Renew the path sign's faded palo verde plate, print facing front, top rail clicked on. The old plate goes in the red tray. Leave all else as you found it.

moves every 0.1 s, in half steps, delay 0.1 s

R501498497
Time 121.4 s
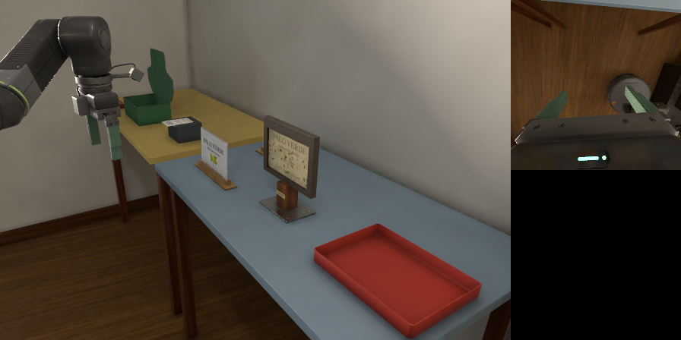C524 R418574449500600500564500423110e395540363

R501494497
R498484497e500486500
R498468497e499468498
R499454496e500458500
R501446497e501462504
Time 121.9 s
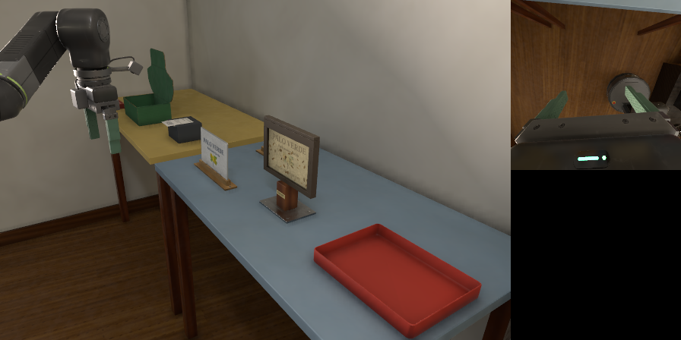C524 R418568449500600500564500423110e395535363

R501448497e501462504
R499452498e499460503
R499456498e500458500
R498454497e500458500
R499456496e500458500
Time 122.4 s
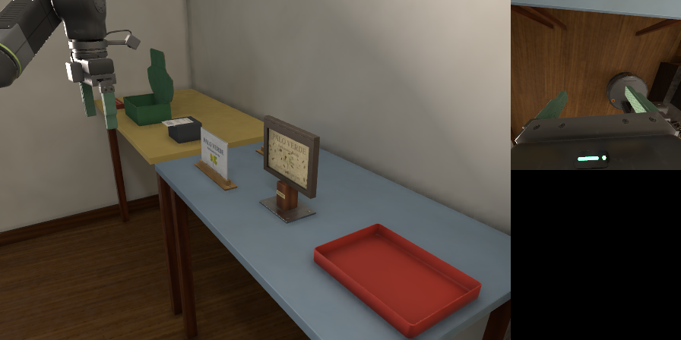C524 R418555449500600500564500423110e395524364

R501456497e500458500
R501456497e500458500
R501456497e500458500
R499462496e499456498
R499474496e499458496
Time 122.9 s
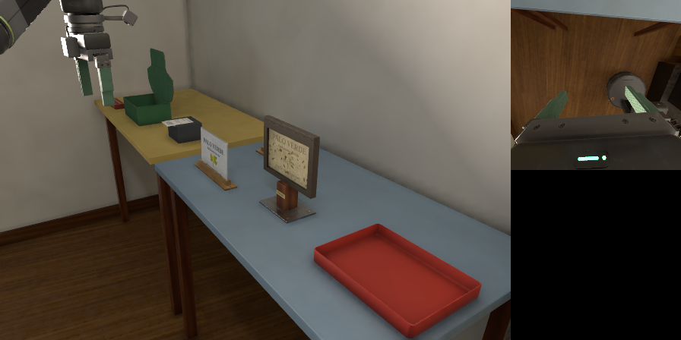C524 R418544449500600500564500423110e395512363

R498486497
hold
hold
hold
hold
B501501500
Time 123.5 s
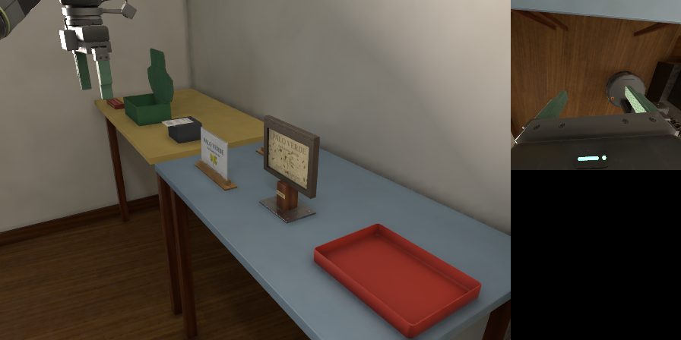C524 R418542449500600500564500423110e395509363

R501498497 B506506500
B512512500
B519519500
B525525500
B531531501
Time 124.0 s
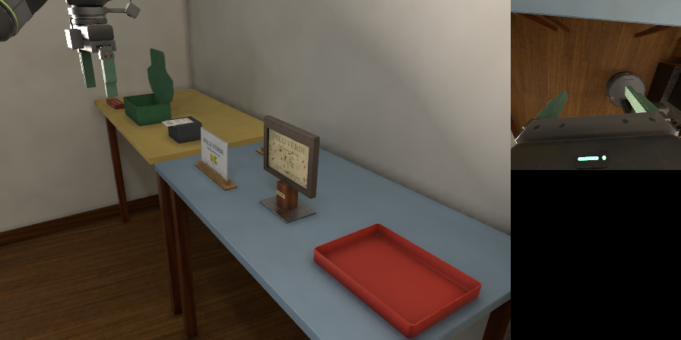C524 R419542457500600500564500423110e396509374

B535536501
B539540500
B543544500
B546547501
B548549501
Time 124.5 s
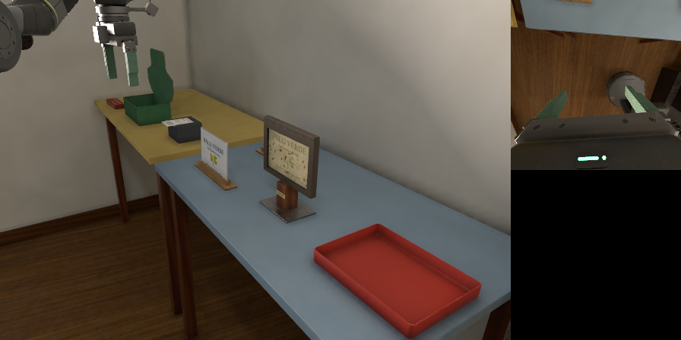C524 R423542487500600500564500423110e400509405

B549549500
B550549500
B549549501
B547548501
B545545500
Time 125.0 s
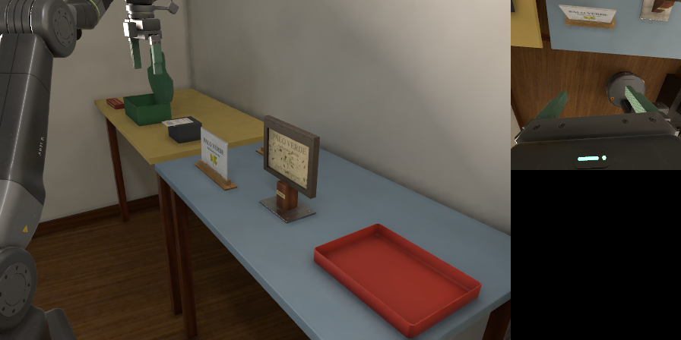C524 R428543520500600500564500423110e405509434

B542542500
B537538501
B532533501
B528528500
B522522500
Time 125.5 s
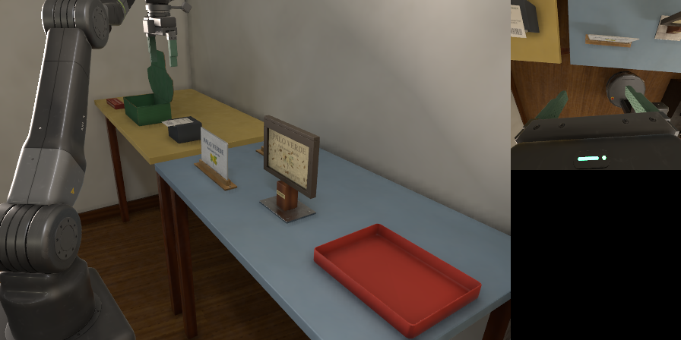C524 R432542553500600500565500424110e409509468

B516516500
B509510500
hold
hold
hold
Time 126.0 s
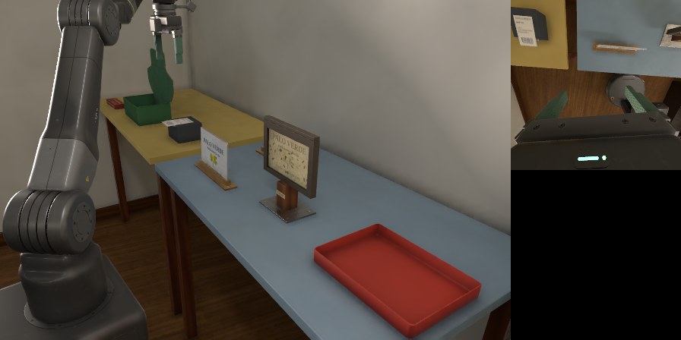C524 R433542561500600500564500424110e410509475

hold
hold
hold
hold
R515502486500508500460
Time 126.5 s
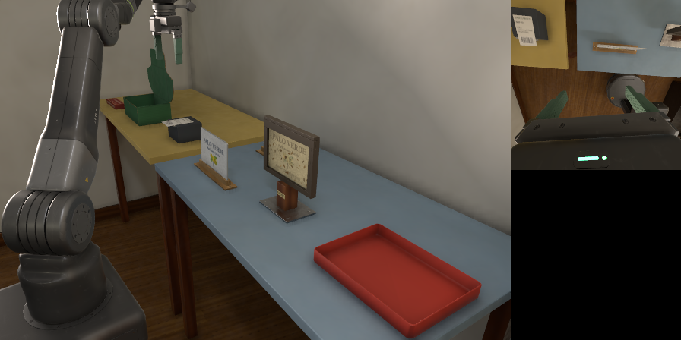C524 R433542561500600500564500424110e410509475

R532506472500516500460
R551508458500526500460
R565510449500532500500
R571512445500534500460
R573514443500536500460
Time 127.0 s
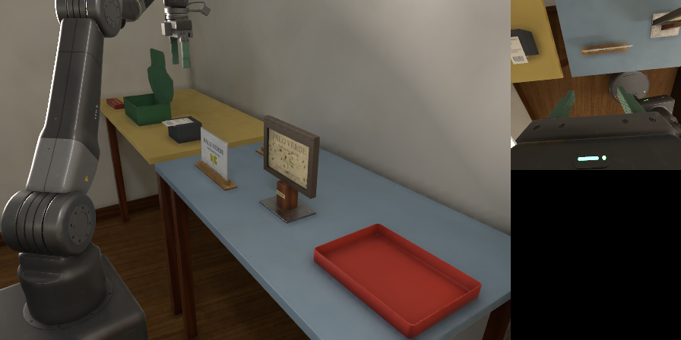C524 R445545552500600500547500412071e414504468

R570514443502536499500
R570514443502536499500
R572512442499536498500
R573512443499536498500
R574514445500536500500
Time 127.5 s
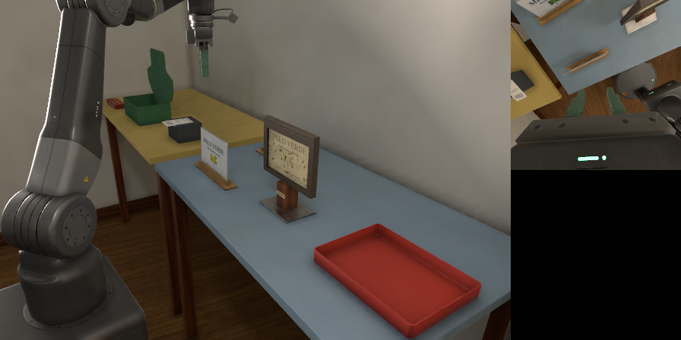C524 R467550536500600500512500401040e422498455

R572512442500536500500
R572514442500536500500
R570514443500536500500
R573514443499536498500
R573512443499536498500
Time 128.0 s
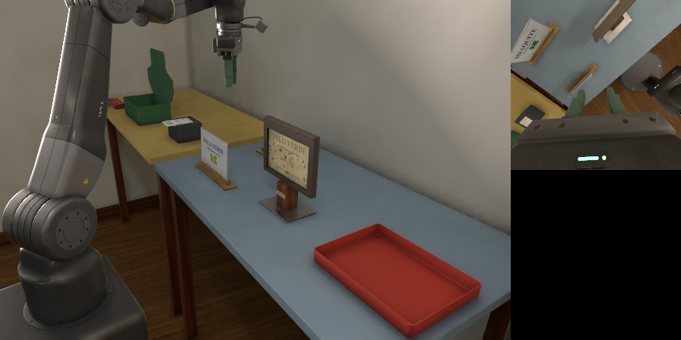C524 R485554523499600500481500402040e427496450

R571512445500536500500
R571514445502536499500
R571514445501536497500
R570514443499536498500
R571516445500536500500
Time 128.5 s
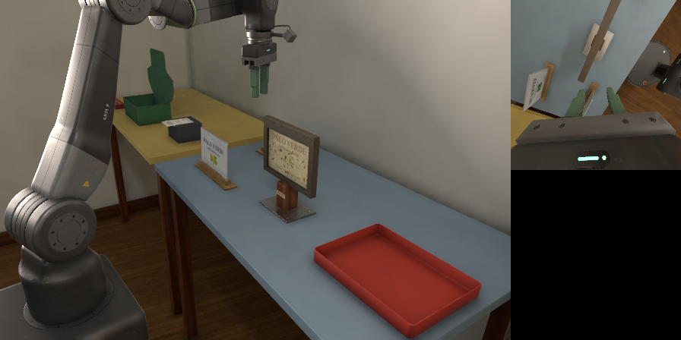C524 R506558507500600500446500416040e437497446

R570522446500536500500
R561538451500536500500
R551554458499536498500
R534566471499534498500
R518570484500532500500
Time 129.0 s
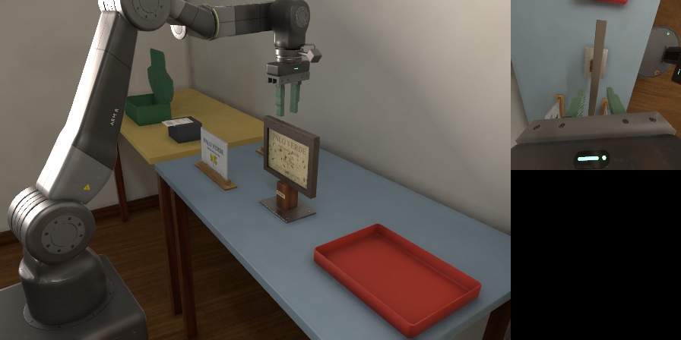C524 R521568496500600500423500436040e444499444

R506556494500524500500
R501538497499516498500
R497518499
R497506499502502499500
hold
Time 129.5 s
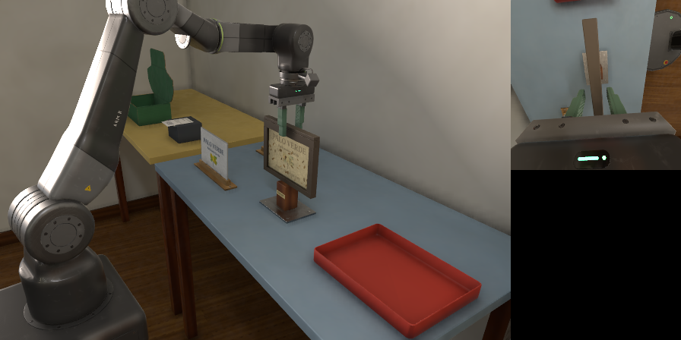C524 R522580495500600500414500449040e447501445

R499498498
hold
hold
hold
R496496498
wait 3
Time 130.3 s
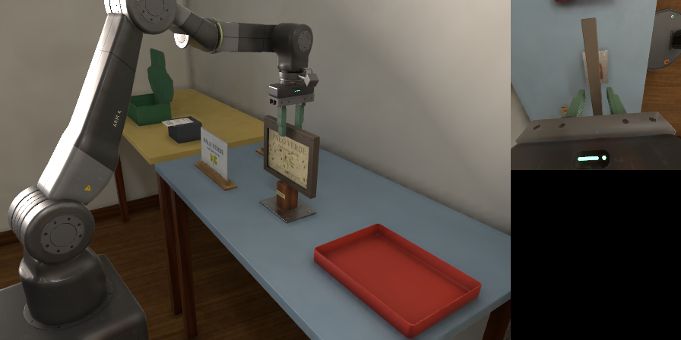C524 R522580495500600500414500449040e446500445

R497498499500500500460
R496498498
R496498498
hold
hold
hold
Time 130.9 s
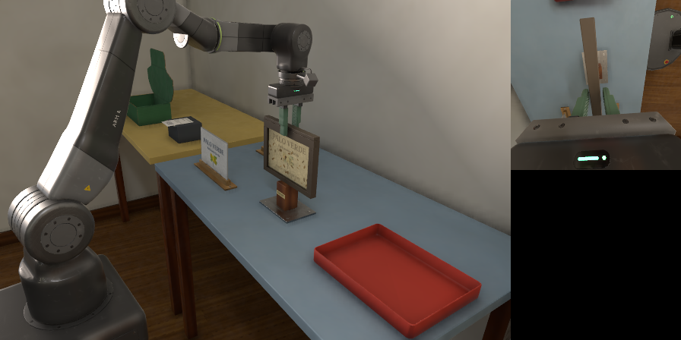C524 R522579495500600500414500449018e446500445

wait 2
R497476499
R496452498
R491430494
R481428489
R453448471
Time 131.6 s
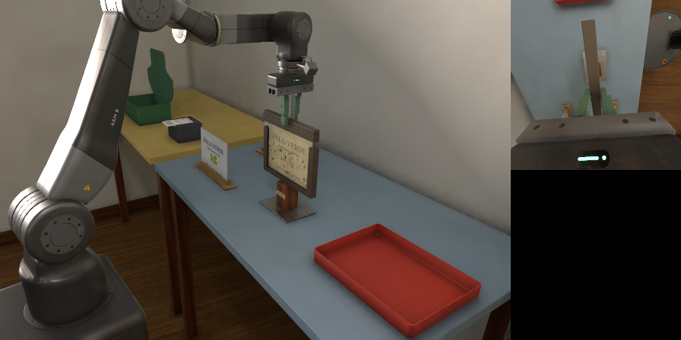C524 R521569494500600500414500449019e443498442

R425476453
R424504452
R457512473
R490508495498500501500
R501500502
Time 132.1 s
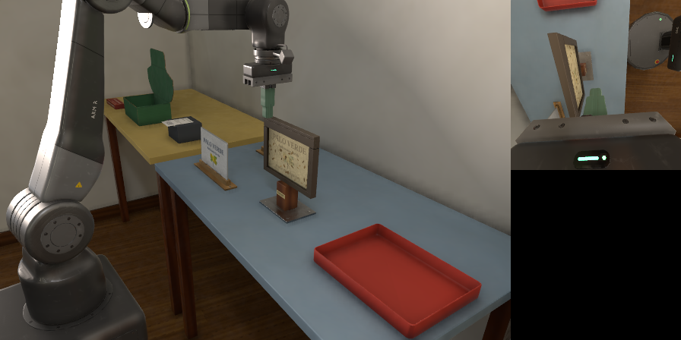C524 R507566486501600501414501449000e432491433

hold
hold
R514498510500500500540
R531498523
R543500530
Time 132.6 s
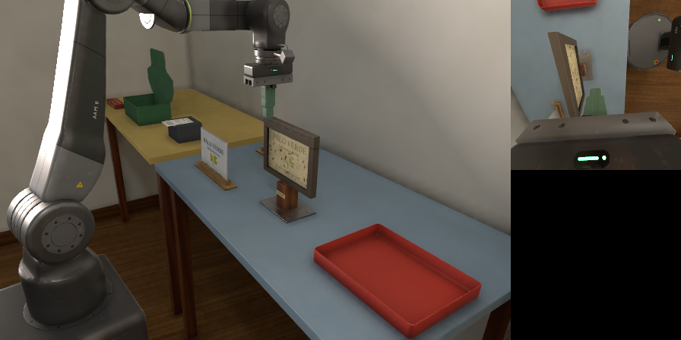C524 R509566488500600500414500449000e435493436

R546500530
R543510530
R535524525
R521538515
R508546505
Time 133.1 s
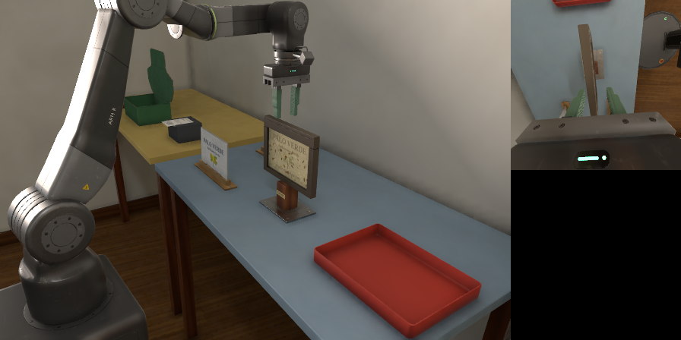C524 R520568495500600499414499449040e444499444

R500544500
R499534498
R499518498
hold
hold
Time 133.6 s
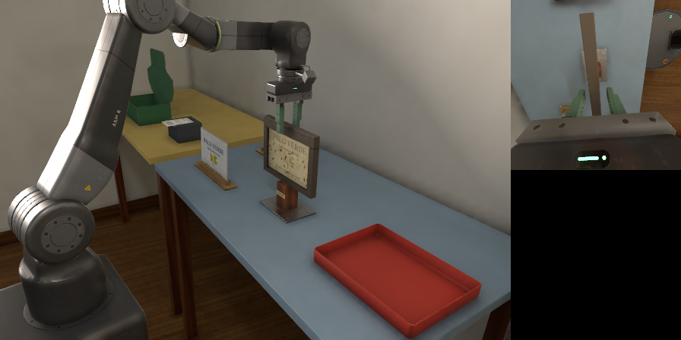C524 R521578496500600500414500449040e446500446

R499502498500500500460
R500506500
hold
hold
hold
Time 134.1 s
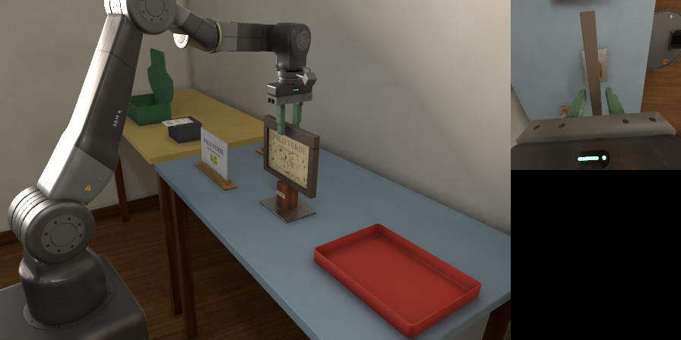C524 R521579496500600500414500449017e446501446

hold
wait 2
R497490499
R497480499
R499468498502500499500
R499460498
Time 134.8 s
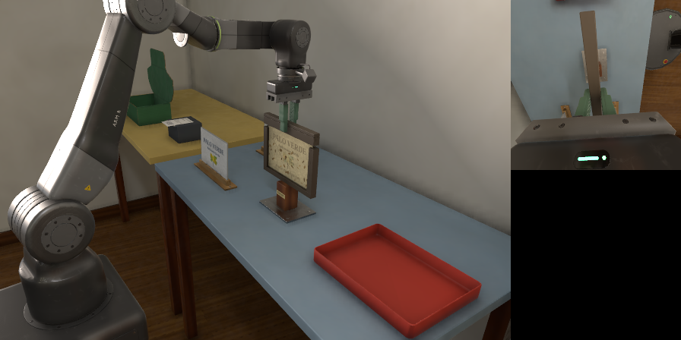C524 R521576496500600500414500449017e445500445

R499458498
R499464498
R499476498
hold
hold
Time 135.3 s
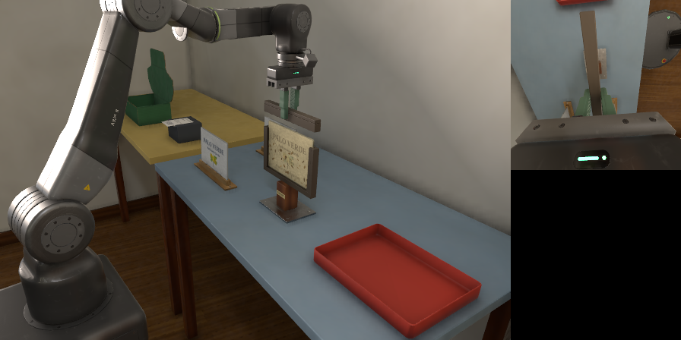C524 R521569496500600500414500449017e445499444

hold
R477498486
R453496471
R429498456
R417510449
R418536450
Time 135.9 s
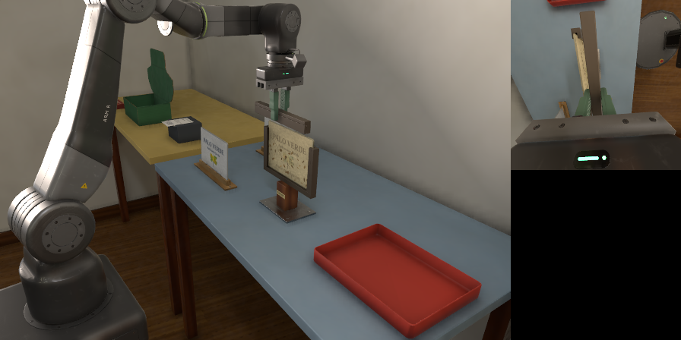C524 R510569489501600500414501449017e433492435

R431564459
R454588473
R476602485
R491608494
R496610498
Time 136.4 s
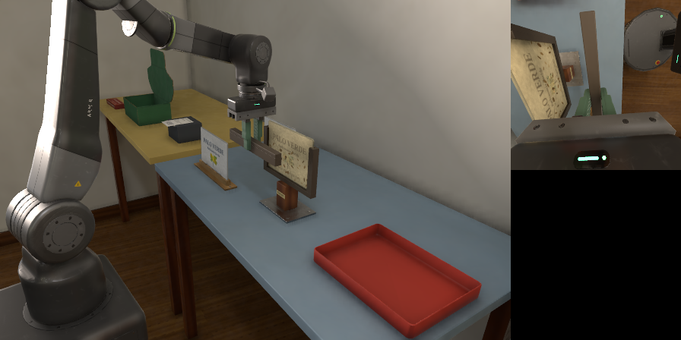C524 R497591482500600500414500449017e431491434

R499610498
R499608498
R499606498
R499602498
R499582498
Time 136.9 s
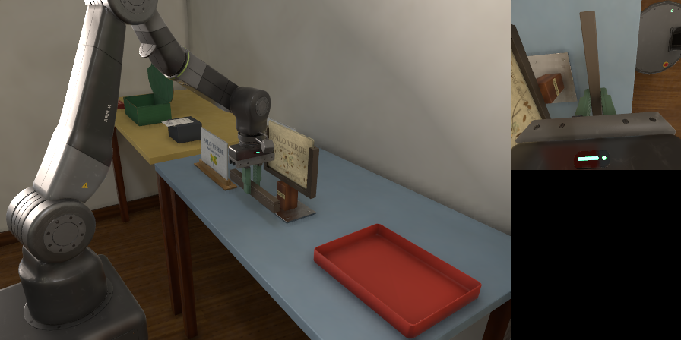C524 R497621482500600500414500449017e442499446

R498558497
R496536498
R497524499
R500512500
hold
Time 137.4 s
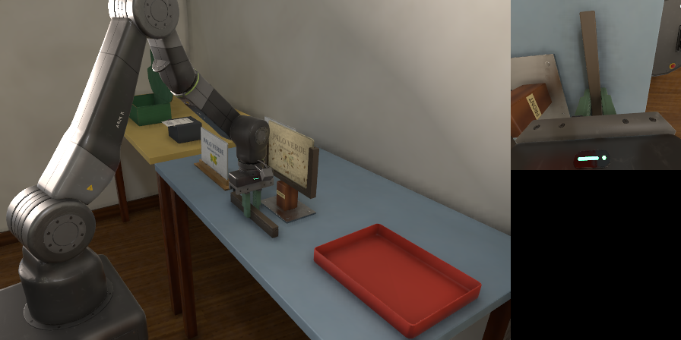C524 R497634482500600500414500449018e447503451

hold
R499500498500500500523
hold
hold
R499500498
hold
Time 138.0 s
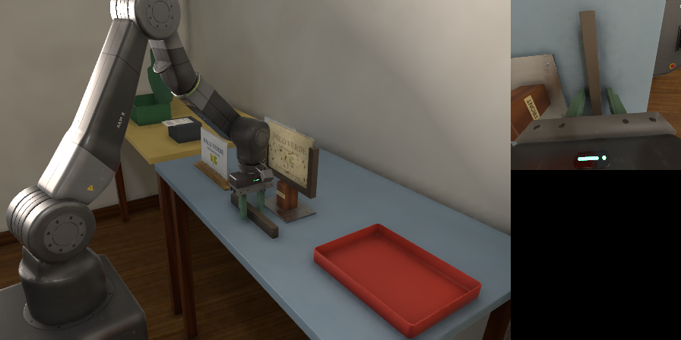C524 R497634482500600500414500449040e447504451

hold
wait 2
R500474500
R500444500
R499416498
R498400497
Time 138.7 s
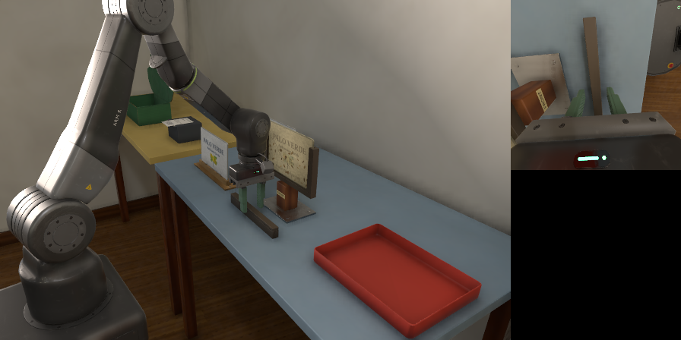C524 R497624482500600500414500449040e442499446

R499390498
R499386498
R500386500
R500388500
R507388503
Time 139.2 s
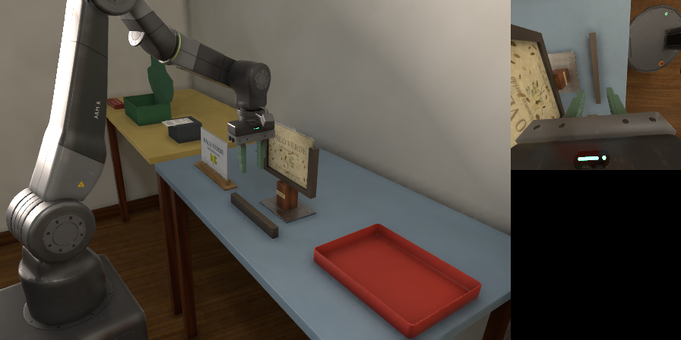C524 R497593482500600500414500449040e431491434

R517392508
R539406520
R562424534
R583452544
R591480546
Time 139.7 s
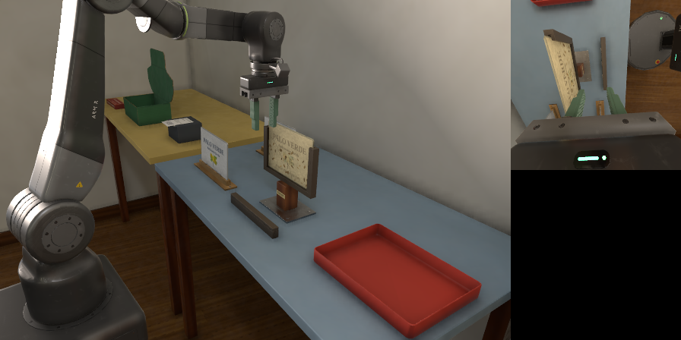C524 R507571487500600500414500449040e432491434

R574520538
R551550524
R524554511
R507544503
R499524498
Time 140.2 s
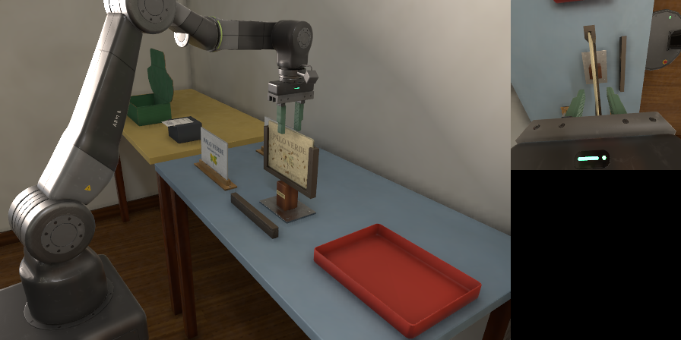C524 R522579495500600500414500449040e446500445

hold
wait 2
R497498499500500500460
hold
hold
R499500498
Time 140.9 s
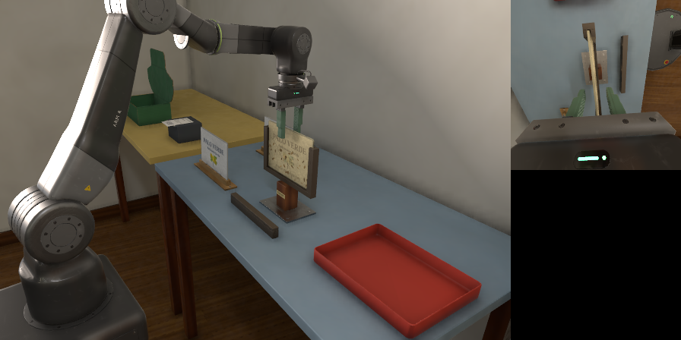C524 R522581495500600500414500449017e446500445

hold
R499500498
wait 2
R499474498
R499446498
R499416498
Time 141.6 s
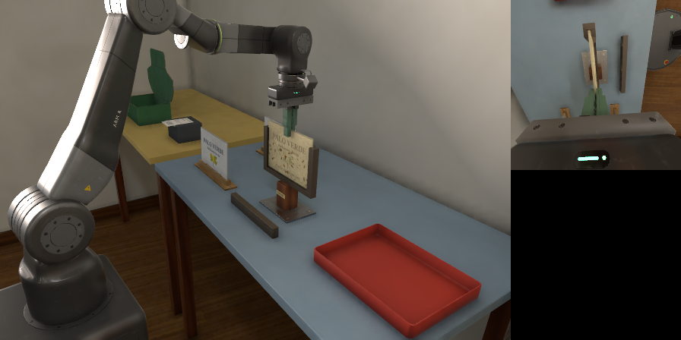C524 R522578495500600500414500449002e446500445

R499398498
R499386498
R499386498
R505390490
R513398475501500497500
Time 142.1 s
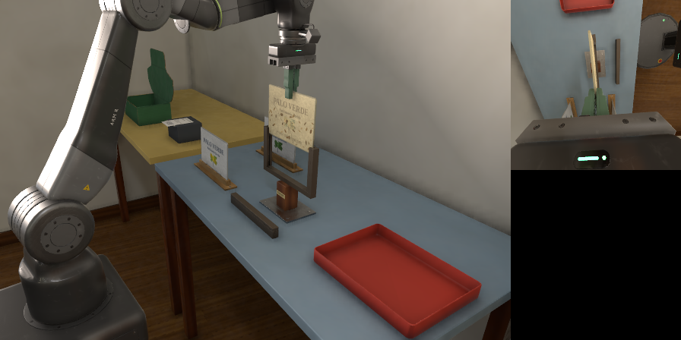C524 R522553495500600500414500449002e445499444

R532432446506500491500
R551472420510500486500
R559506407511500484500
R557524408510502482500
R553540413510502482500
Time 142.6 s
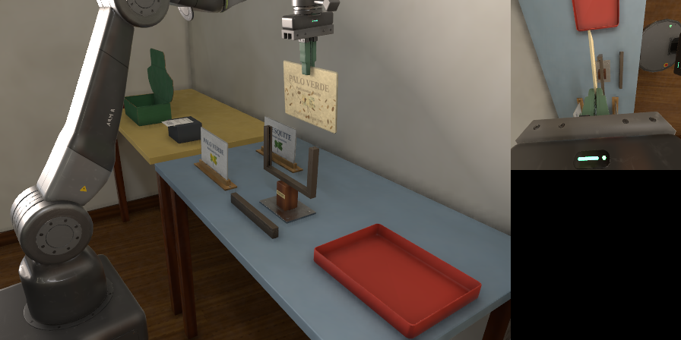C524 R532539479509599506414510449002e445496436

R552552419510500482500
R550562423508500483500
R548568426508500483500
R545574430510500482500
R544576431510500482500
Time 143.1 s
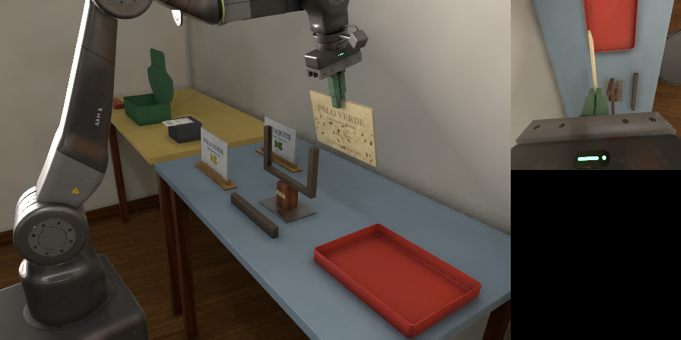C524 R546554458524596514417528451002e443493424

R542578432510500482500
R543578434510502482500
R543578434510502482500
R541576435510500482500
R540576433510500482500
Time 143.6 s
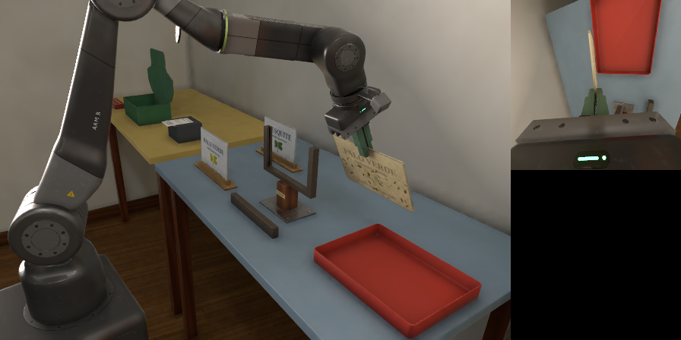C524 R559575440539589523423546455002e448494418

R542576432510500482500
R541572435511500484500
R538566440509502485500
R527552454506502487500
R517534470503500491500
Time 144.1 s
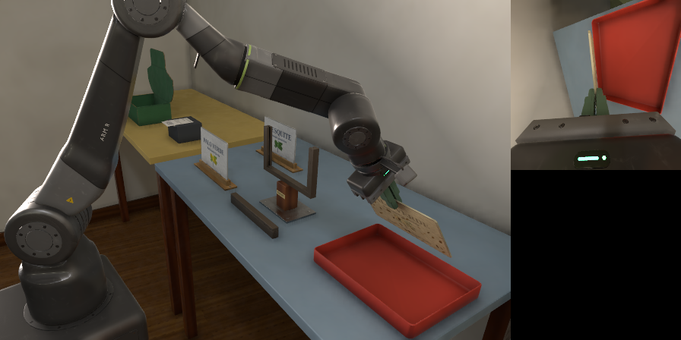C524 R571595422552579531431561460002e460499411

R505514485
hold
hold
hold
hold
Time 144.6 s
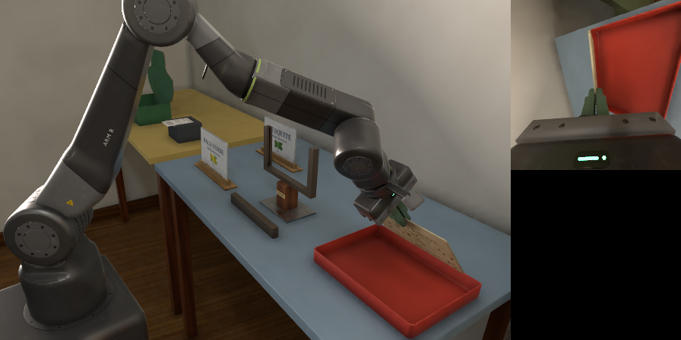C524 R573600418555577532434564461002e464502409

hold
hold
R497496502
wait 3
R498512504
R500526507
R503538508
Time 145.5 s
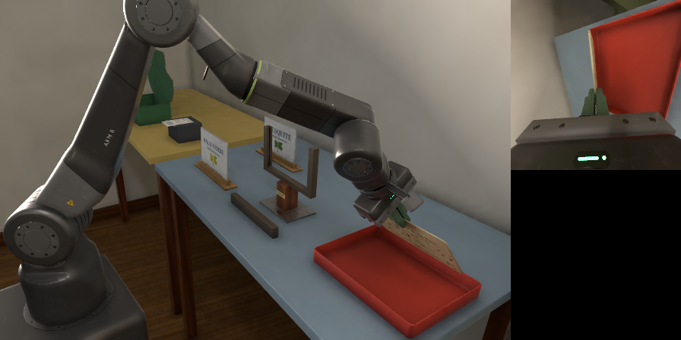C524 R573603419556577532434564461002e465503410

R503538508502498499500
R502532506
R500522504
R499510503
hold
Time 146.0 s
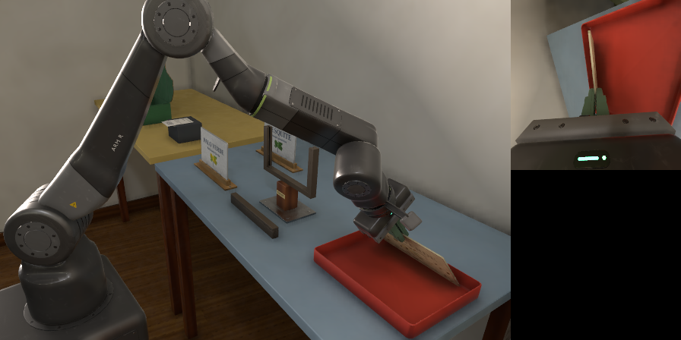C524 R574611420555576533434564461002e470506410

hold
R497498499500500500538
hold
hold
hold
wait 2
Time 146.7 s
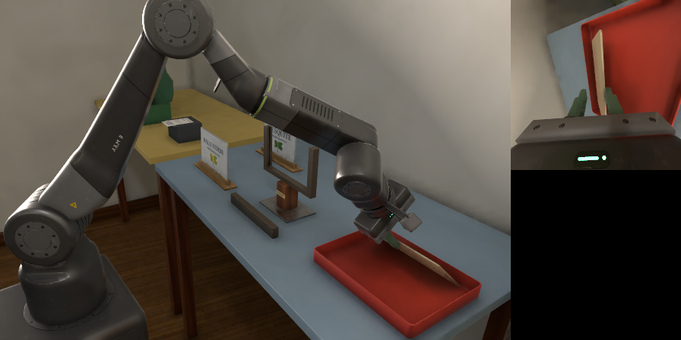C524 R575611420555576533434564461040e470506410

R496500500
R488512496
R482528490
R478540488
R476546489
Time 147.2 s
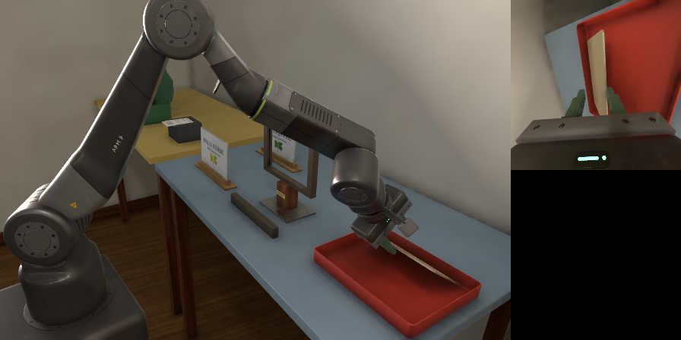C524 R573614419555576533434564461040e471507409

R478544488
R479542490
R482536490
R484528494
R489514498
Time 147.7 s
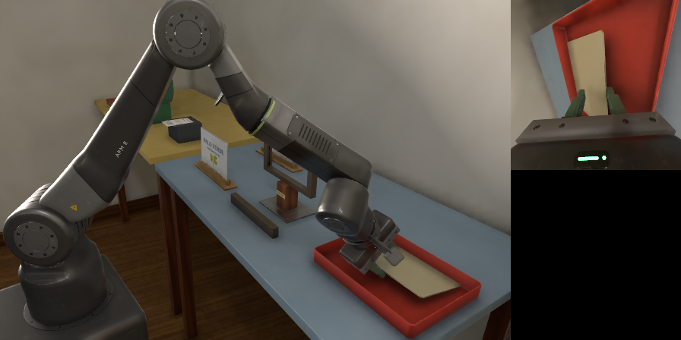C524 R568626416555576533434564461040e475510407

R494502499
hold
hold
R484478494
R469458489
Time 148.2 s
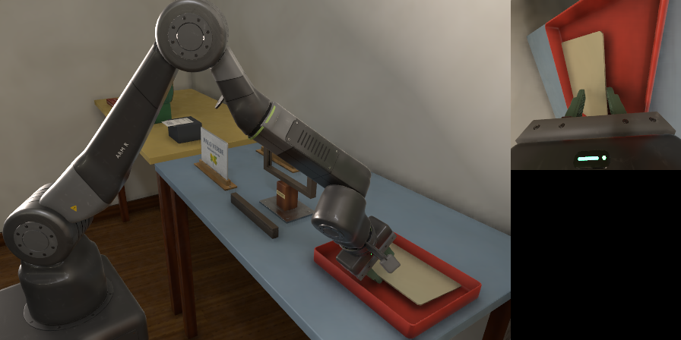C524 R567628416555577533434564461040e475510407

R448438498498500501500
R434432516496500505500
R430432543494500509500
R430440562493500512500
R430444569493500512500
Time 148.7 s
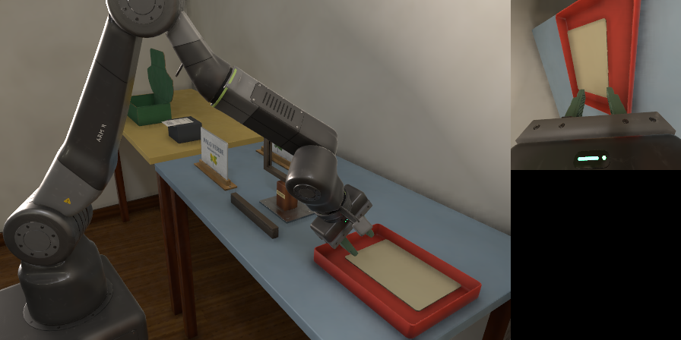C524 R550610422551581530431559459040e454496411

R430446569493500512500
R431444570495500510500
R431444571495500510500
R431446571493500512500
R430450572493500512500
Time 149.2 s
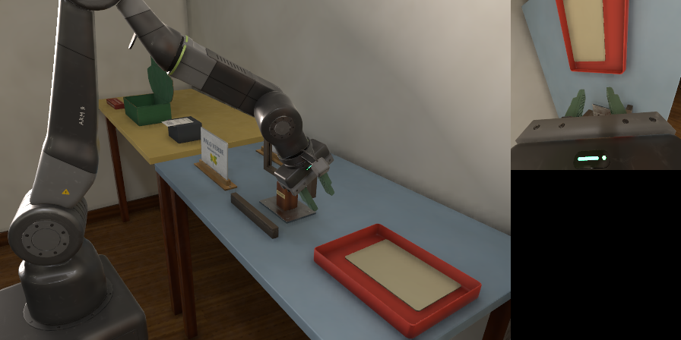C524 R533597439544586526426550456040e437489416

R432456575493500512500
R432462579495500510500
R434470586495498510500
R435478587495498510500
R437486591494500513500
